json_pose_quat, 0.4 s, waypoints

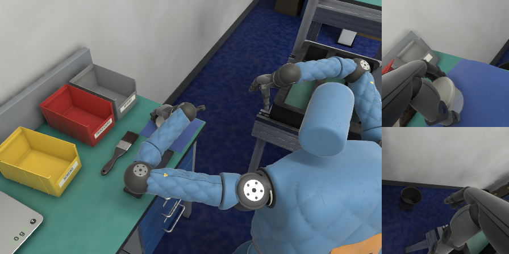R 530 17 139, 0 0 -100, 100 0 0, 96, tips 17 -13 122, 29 106 124, 6 107 125, -18 107 121. L 592 389 30, 14 7 -99, -90 -41 -16, 65, tips 17 -5 123, 27 -87 125, 6 -87 125, -16 -86 121. Camera -278 590 978, 64 -23 -73, -30 -95 3
{"right": {"position": [0.530, 0.017, 0.139], "rotation": [0.000, -0.707, -0.707, -0.001], "gripper": 0.096, "thumb": [0.017, -0.013, 0.122], "index": [0.029, 0.106, 0.124], "middle": [0.006, 0.107, 0.125], "ring": [-0.018, 0.107, 0.121]}, "left": {"position": [0.592, 0.389, 0.030], "rotation": [0.068, -0.840, 0.537, -0.040], "gripper": 0.065, "thumb": [0.017, -0.005, 0.123], "index": [0.027, -0.087, 0.125], "middle": [0.006, -0.087, 0.125], "ring": [-0.016, -0.086, 0.121]}}

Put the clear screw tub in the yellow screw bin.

{"left": {"gripper": 0.047, "thumb": [0.018, -0.024, 0.122], "index": [0.026, -0.077, 0.124], "middle": [0.006, -0.084, 0.124], "ring": [-0.016, -0.081, 0.121]}}
